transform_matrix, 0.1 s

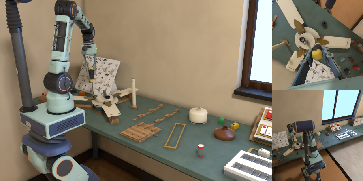R 406 215 258, 0 -2 -100, -74 67 -2, 31. Base. Camera -651 -1167 689, 69 65 -31, 67 -74 -3
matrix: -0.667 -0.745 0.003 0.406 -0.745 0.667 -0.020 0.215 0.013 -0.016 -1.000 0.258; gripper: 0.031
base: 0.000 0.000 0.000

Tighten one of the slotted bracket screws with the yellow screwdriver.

matrix: -0.498 -0.867 0.008 0.406 -0.867 0.498 -0.019 0.215 0.013 -0.016 -1.000 0.262; gripper: 0.022
